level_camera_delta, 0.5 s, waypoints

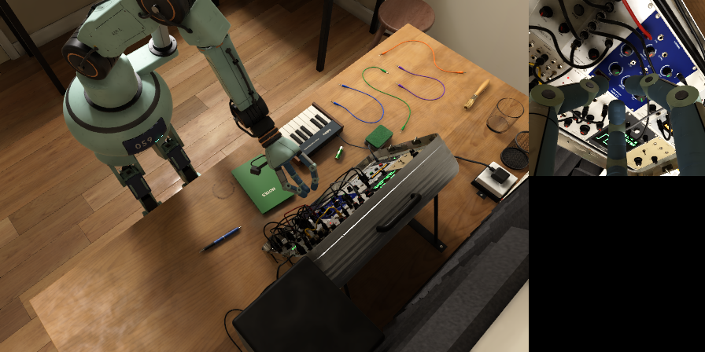R 86 921 490, 57 50 -65, 63 24 74, 19, tips 0 -18 147, 15 9 147, -15 9 147. Base. Camera 1099, -2 87 50, 100 3 0

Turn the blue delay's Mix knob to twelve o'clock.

R525507484494495507501t500499500i500501500m500500499 B500500500
